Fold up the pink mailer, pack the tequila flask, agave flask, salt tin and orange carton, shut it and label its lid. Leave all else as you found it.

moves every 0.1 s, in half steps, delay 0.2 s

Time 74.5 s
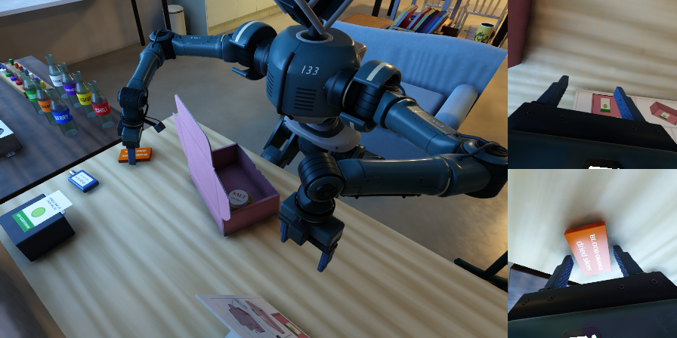C543 R400666444479598498511500401070e421602519 L525637335500600500571500430085e599590348

hold
R500494500
R501474503500500500493
R508448506500500500504
R530428521
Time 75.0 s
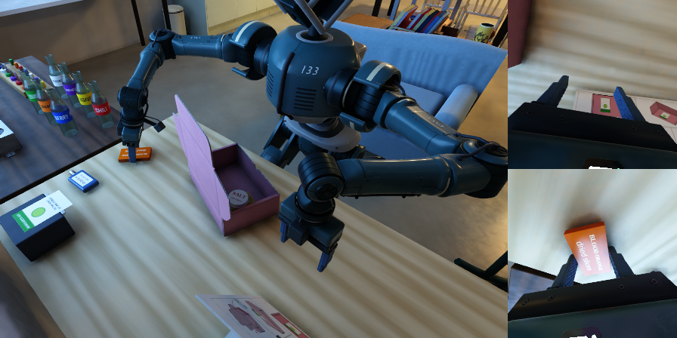C543 R400664444479598498511500401056e421602519 L525637335500600500571500430085e599590348

R553418533
R574418536
R586422533500498500500
R595428524501494498500
R602434514501488498500
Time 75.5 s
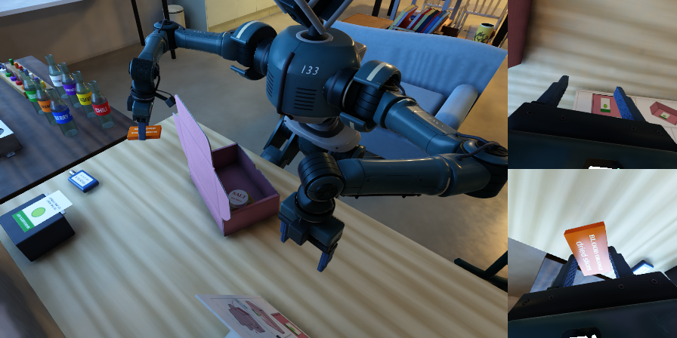C543 R413646451479598498511500401056e423597526 L525637335500600500571500430085e599590348

R607444501501484498500e495472482
R612454491501484498500e490464460
R615466476501484498500
R616480464501482498500
R612496448501482498500
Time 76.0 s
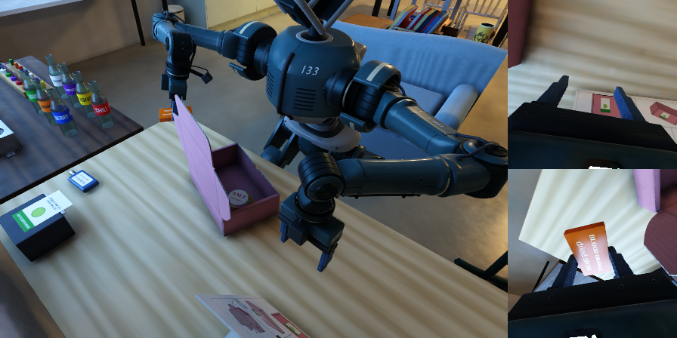C543 R441630453479598495523500403056e423590524 L525637335500600500571500430085e599590348

R605508436499482497500
R595522423499480497500e511480362
R583534413498480499500
R564542404498480499500
R547550398499482497500
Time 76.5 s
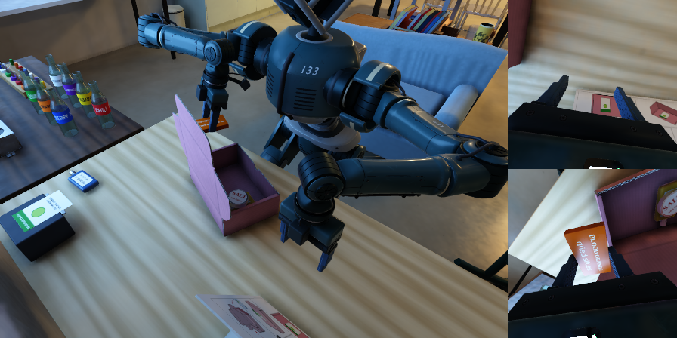C543 R468632436480598492540501408056e421583492 L525637335500600500571500430085e598590348

R528566407
R512582426498496499500
R502598457
R500604485
R501588498
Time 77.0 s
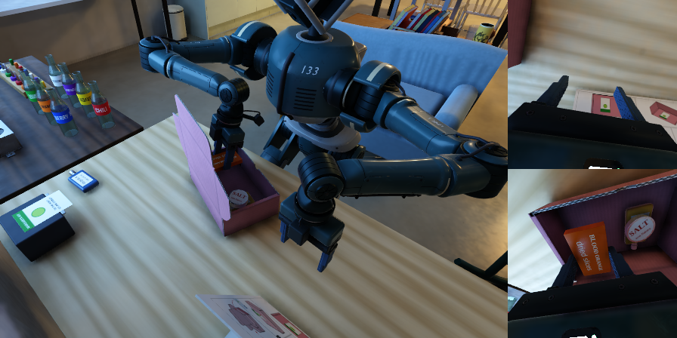C543 R477649414482598491548501412056e428590467 L525637335500600500571500430085e599590348

R502562501
R503532499
R500512500
hold
hold
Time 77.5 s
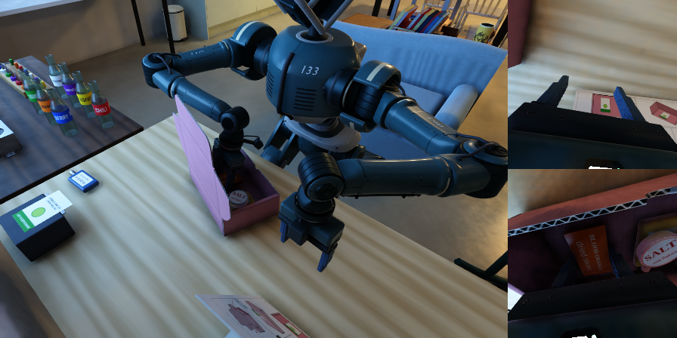C543 R477666413482598490548500412056e429601464 L525637335500600500571500430085e599590348

R500500500500500500524
R500498500
R500496500
R500486500
R501442498
R500396500e499436506
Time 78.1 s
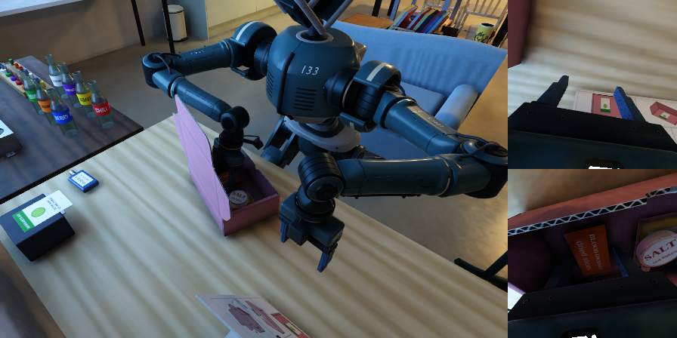C543 R477665413482598490548500413080e429600464 L525637335500600500571500430085e599590348

R494376513
R488382530500502500500
R475410563500508500500
R458438595502516501500
R439458606502524501500
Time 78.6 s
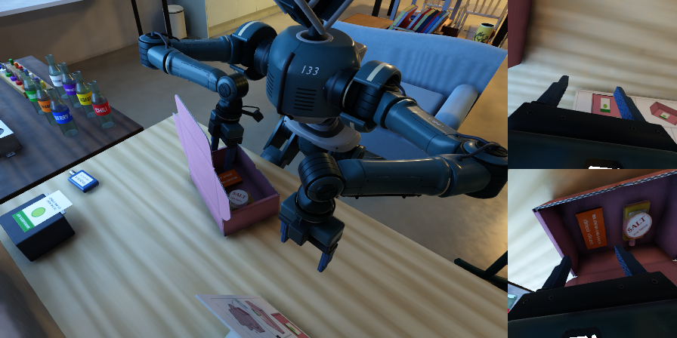C543 R476640416482598489548499412080e428586469 L525637335500600500571500430085e599590348

R425468604503528499500
R411476596503528499500
R401484584502530501500e496514641
R389494568502532501500
R379502547502532501500
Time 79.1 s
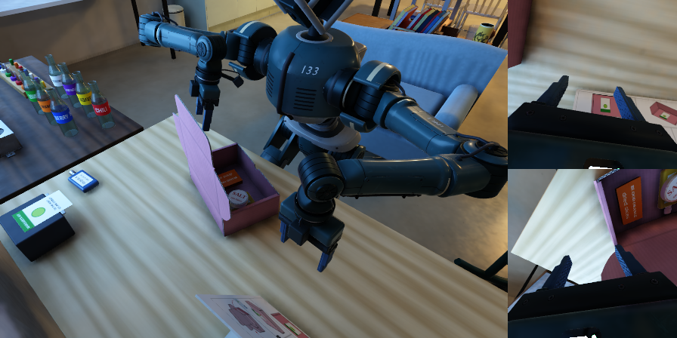C543 R459628442480598493529500404080e421584501 L525637335500600500571500430085e599590348

R374514525502532501500
R370522504502532501500
R372530480502532501500
R379536461502532501500
R387540445501530503500e487504443
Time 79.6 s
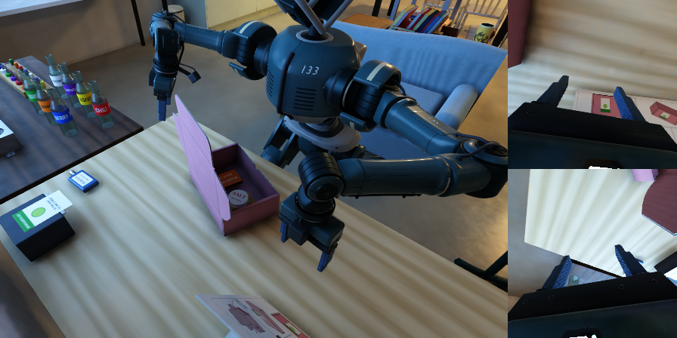C543 R427629452480598499501500400080e423590524 L525637335500600500571500430085e599590348

R393542435501528503500e487502428
R398542426500526504500e489506414
R405544420501526503500
R410544418501528503500
R419544423501526503500
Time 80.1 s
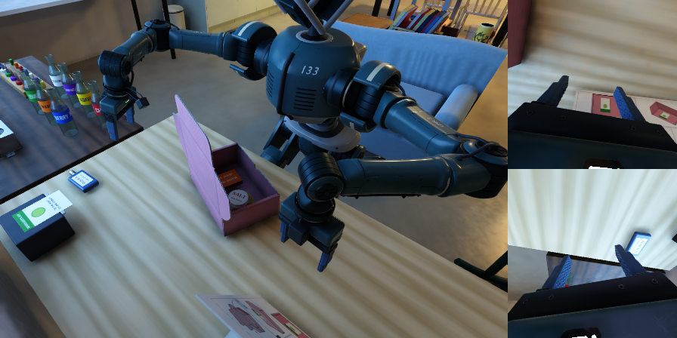C543 R398638437481598506474500404080e420592508 L525637335500600500571500430085e599590348

R432536438500522504500
R448526456500516504500
R456522466498514504500
R457522469499512502500
R461520471501512503500
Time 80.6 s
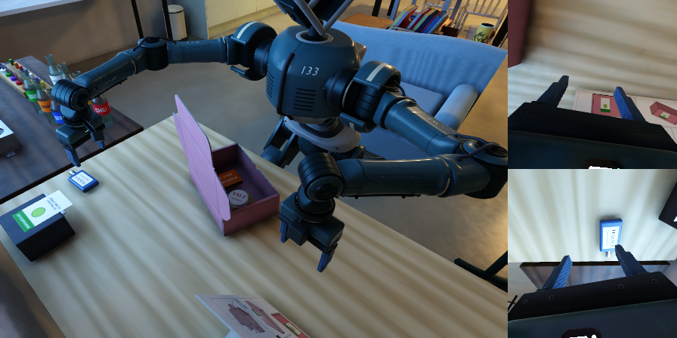C543 R377647418483598510452501412080e424596476 L525637335500600500571500430085e599590348

R477514483
hold
hold
hold
hold
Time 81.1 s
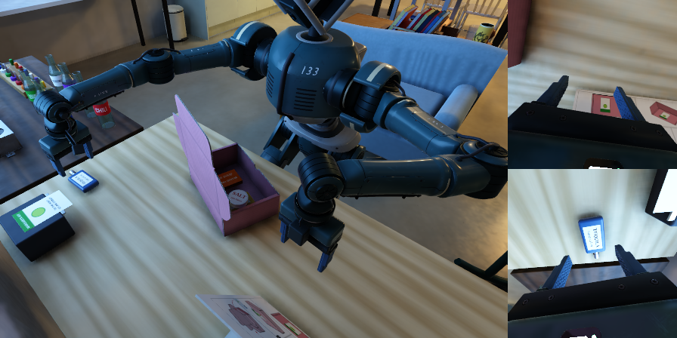C543 R371651413483598511446500416080e429598464 L525637335500600500571500430085e599590348

hold
R495518497512506517500
R491536496521510532500
R494548495519508531500
R495552497513506519500
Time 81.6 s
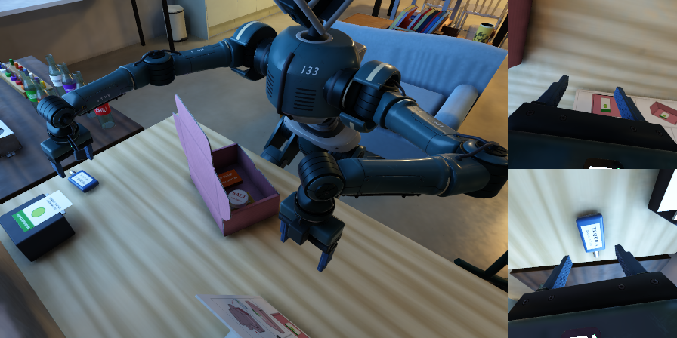C543 R370653413475595518444501417080e429599463 L525637335500600500571500430085e598590348

R498548499
R500540500501500503500
R499522502
hold
hold
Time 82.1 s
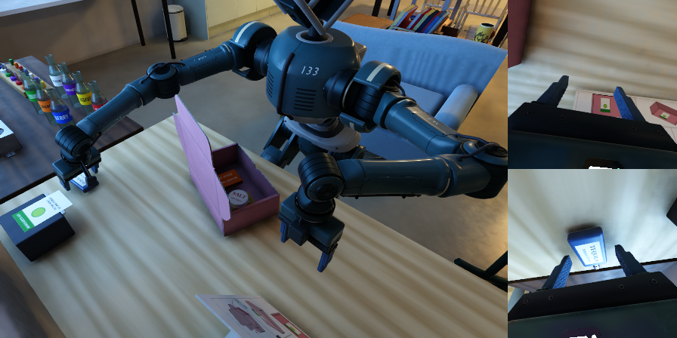C543 R369666413465590526441500419080e433606458 L525637335500600500571500430085e599590348

hold
hold
R501500498500500500466
hold
R500500500
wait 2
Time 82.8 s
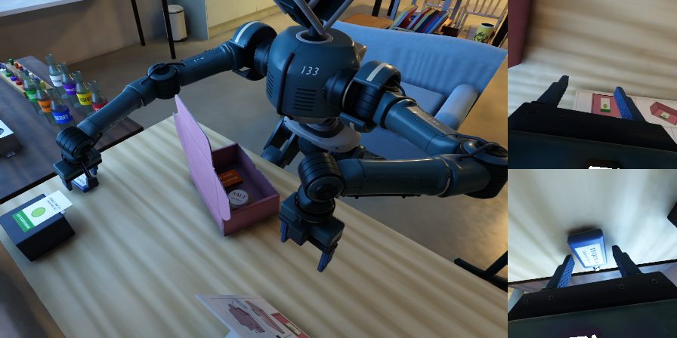C543 R369666413465590526441500419066e433606458 L525637335500600500571500430085e599590348

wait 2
R500500500500500500492
R502486501
R505458504
R510440511500494500500
R522442519501486498500
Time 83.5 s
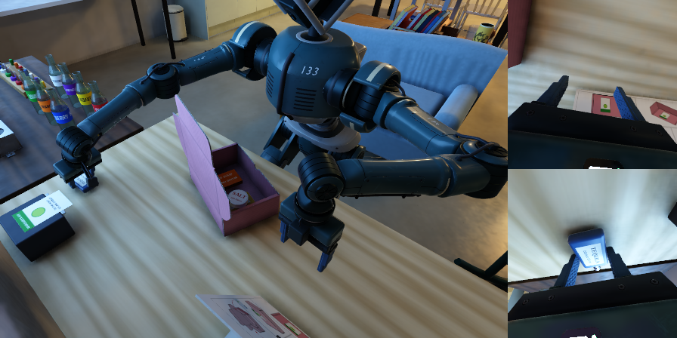C543 R369665413465590526441500419051e433606459 L525637335500600500571500430085e599590348

R530448525501480498500
R536448528499476497500
R549440536499472497500
R566430544501468498500
R577424549502466496500
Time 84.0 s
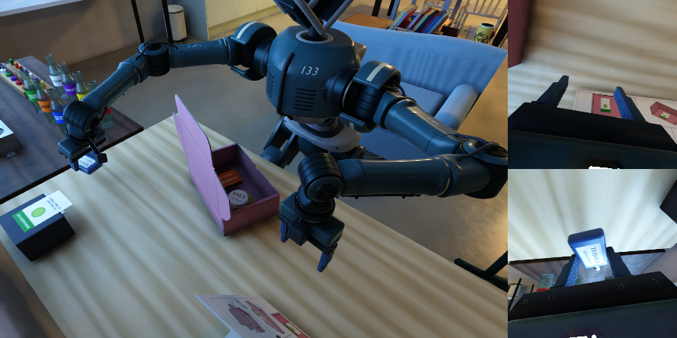C543 R377648419461590519455500411051e422593482 L525637335500600500571500430085e599590348

R585424550502468496500
R590426548502468496500
R593428547502468496500
R596432545502468496500
R601434543501468498500
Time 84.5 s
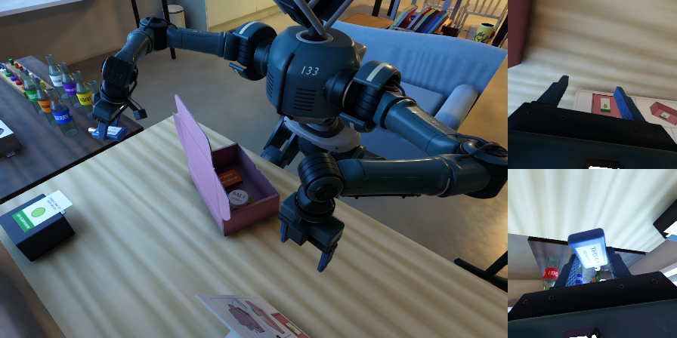C543 R399628432458590507485500401051e420585505 L525637335500600500571500430085e599590348

R606438538501468498500e511468538
R608442533502466496500e516452532
R615450527502464496500e515454520
R620458521502462496500e512464503
R623474506502460496500e508468484
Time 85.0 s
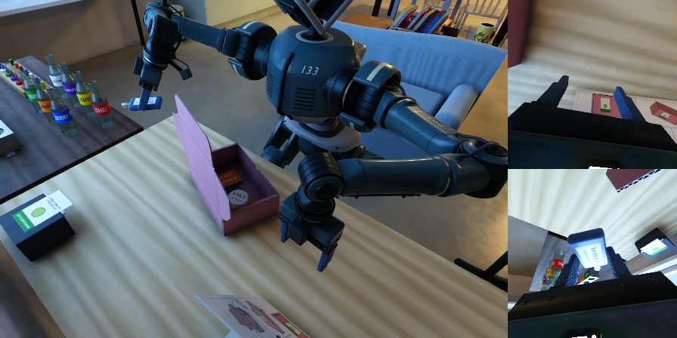C543 R424613442458591495513500401051e423578514 L525637335500600500571500430085e599590348

R627490493502458496500e510462460
R623514473499468497500e510462427
R611538455499482497500e513464396
R592560439e518476376
R573576428501496498500e523494370
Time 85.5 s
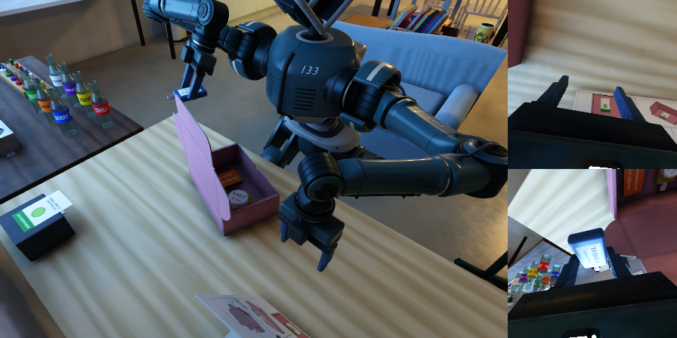C543 R456608442463591481545500411051e426568506 L525637335500600500571500430085e599590347

R555586420e524516377
R541592417e525532390
R530600421e523544403
R521604430
R514612451
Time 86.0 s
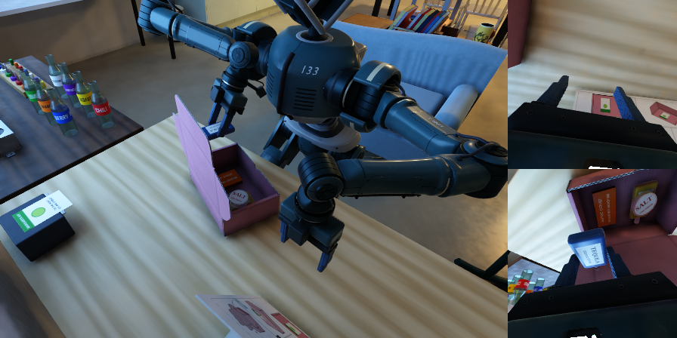C543 R474628423464591481548501412051e432568474 L525637335500600500571500430085e599590348

R506614478
R503598495
R503572499
R503540499
R502516501
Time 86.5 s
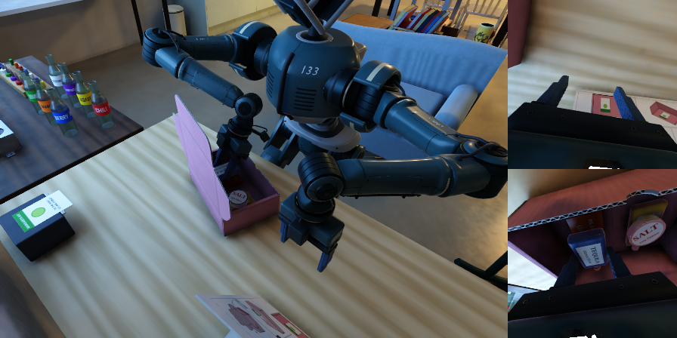C543 R476658413464591481548500412051e435585458 L525637335500600500571500430085e599590348

hold
hold
R502502501502500496533
R502500501
R500496500
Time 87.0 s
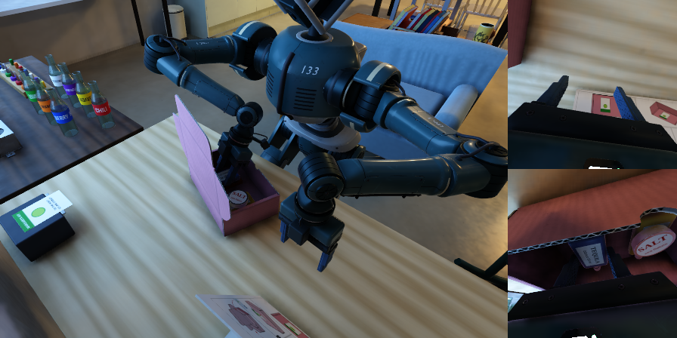C543 R477661412463591480548500412051e435586457 L525637335500600500571500430085e599590348

R500488500
R500456500
R500420500
R506406505
R518414513
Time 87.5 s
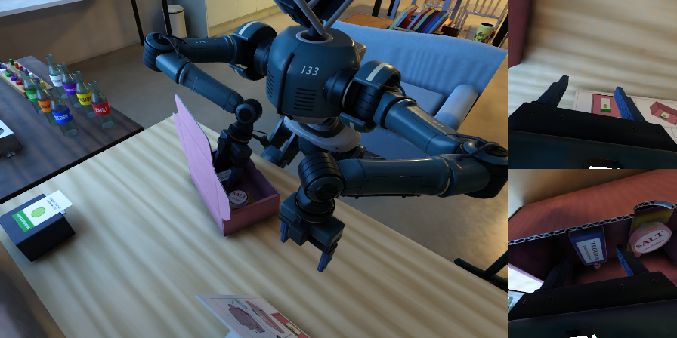C543 R477657412465591480548500412084e434584459 L525637335500600500571500430085e599590348

R537446535
R548476553e520470490
R534494540
R513500515
R502502501500500500500
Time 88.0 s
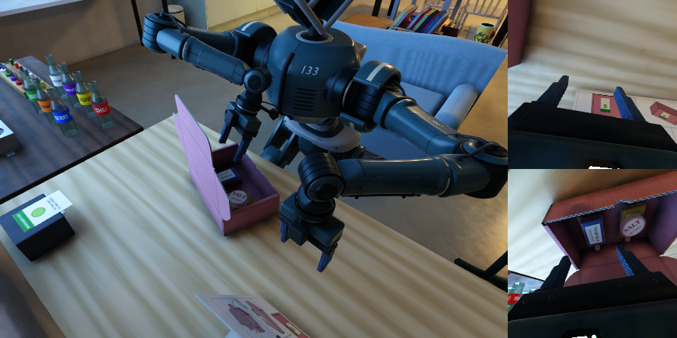C543 R484639420465591480548500413084e437572461 L525637335500600500571500430085e599590348

hold
E502499
E518488
E546470
E574453
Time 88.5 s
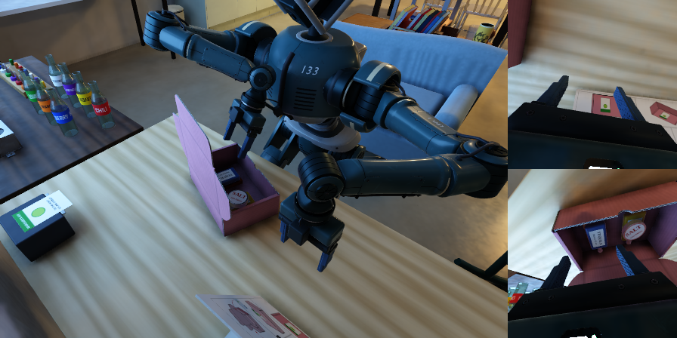C543 R485639421464591480548500412084e438571460 L525637335500600500571500430085e599590348

E585445
E574452
E547470
hold
hold
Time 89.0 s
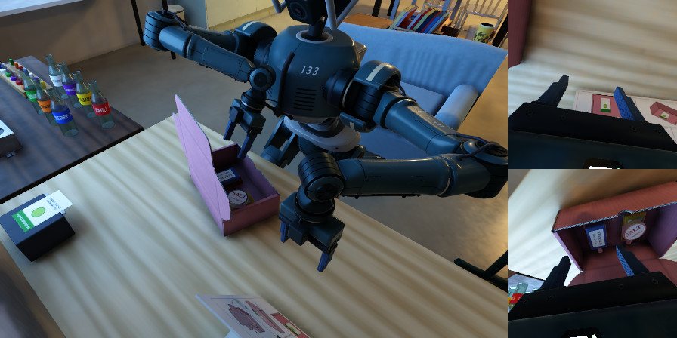C543 R485639421464591480548500412084e438571460 L525637335500600500571500430085e599590348

hold
hold
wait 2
B497500500
B487499499
B472497498
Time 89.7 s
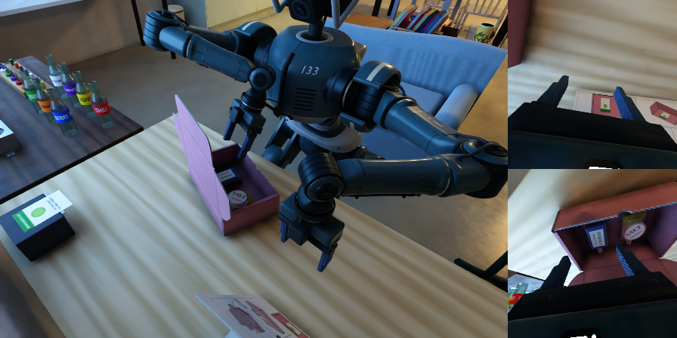C543 R486639422464591480548500412084e438571460 L525637335500600500571500430085e599590348

B458495496
B451494496
B452494496
B461495497
B476497498
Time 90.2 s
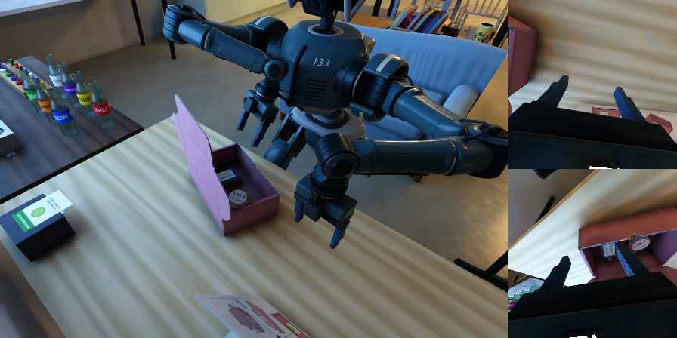C543 R497639437464591481547500412084e448571474 L535637350500600500570500429085e607590360

hold
R497502497
hold
hold
hold
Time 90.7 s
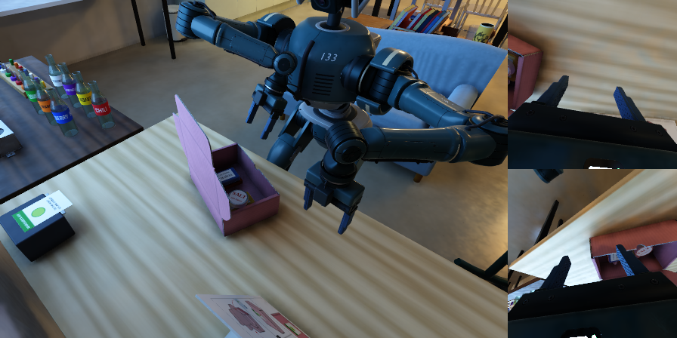C543 R501639444464591481547500412084e454571483 L540637357500600500570500429085e614590368

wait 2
R500508500e500508500 L500508500e500508500
R500522500e500522500 L500522500e500522500
R500538500e500538500 L500538500e500536500
R500548500e500546497 L500548500e500544500
R500552500e500546497 L500552500e500546500
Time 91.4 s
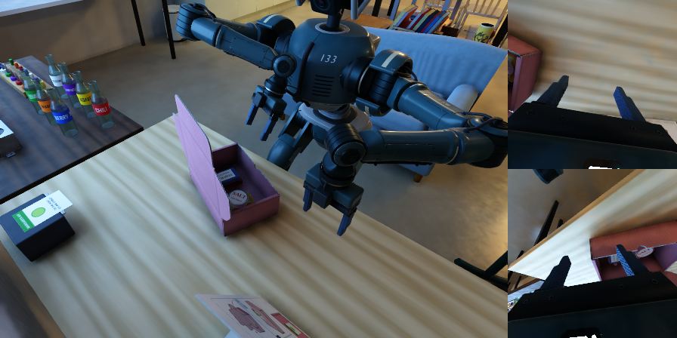C543 R502641444464591481547500412084e454574483 L540639357500600500570500429085e614592368

R500546500e501544499 L500546500e500544500
R500540500e500542500 L500542500e500544500
R500532500e500536503 L500532500e500538500
R500518500e501524504 L501518499e500526500
L500504500
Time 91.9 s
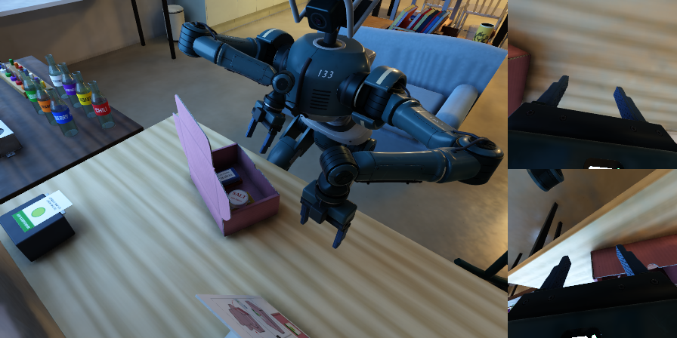C543 R502655444464591481547500412084e454588483 L540653357500600500570500429085e614606368

R500500500
hold
hold
R529468479488520487484 L494496487512474505460
R553436457474540475500 L484490474528450510460
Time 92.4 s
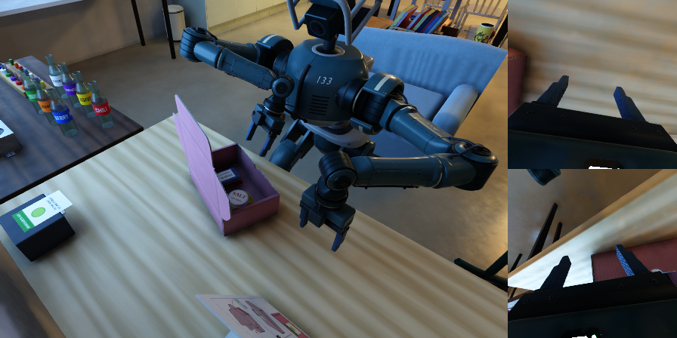C543 R502656444464591481547500412084e454589484 L540654357500600500570500429085e614607369

R546428456470548470500 L480486475533440513460
R524434464470550470500 L477482483532440512460
R503440473470548470500 L474478489529446511460
R487444480469548469500 L474476492528450510460
R468448486469548469500 L472474496525452510460
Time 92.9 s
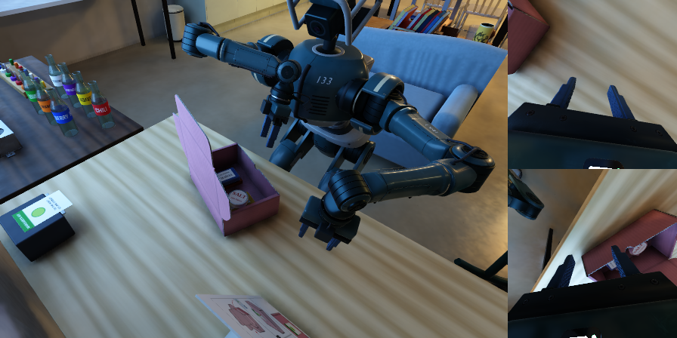C543 R510641435476593471508472404068e456584485 L535650352486597522593520470050e611609368

R452452492470548470500 L469472498525454510463e501494501
R438458497470548470500e459510580 L467470500525454510500
R426462502470548470500 L465466500525454510500
R416468508470548470500 L464464502525454510500
R409474515470548470500 L463466504525452510500
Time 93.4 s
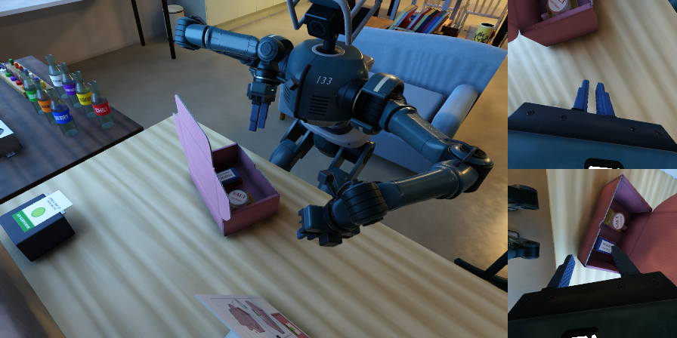C543 R501628433485588455461453421068e447586500 L528644351467588534595530514010e611608368

R403478518470548470500 L462466502525452510500
R401482519470548470500 L462464502525454510500
R400488523470550470500 L462466502525454510500
R401492525472548472500 L460468501525454510500
R405496526472548472500e510536588 L463470498525454510500
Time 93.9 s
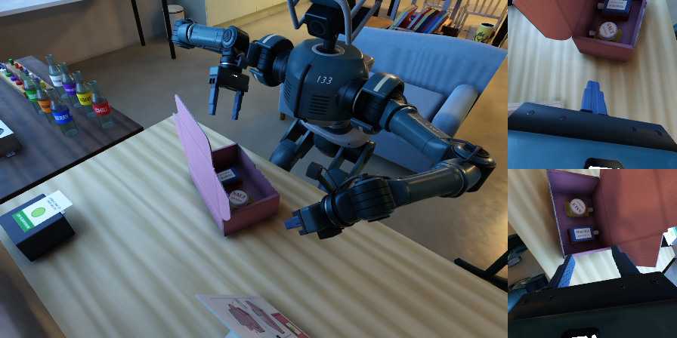C543 R475621436485577438419454463068e439597528 L518634352445576534575528560000e613608368

R411500527470548470500e516532580 L463472495525454510500
R421504526470548470500e516532569 L464476492525454510500
R429510526470550470500e517530558 L464478492525452510500
R442516525472548472500e517522549 L464480490524454511500
R455516525474542475500 L467482490524458511500
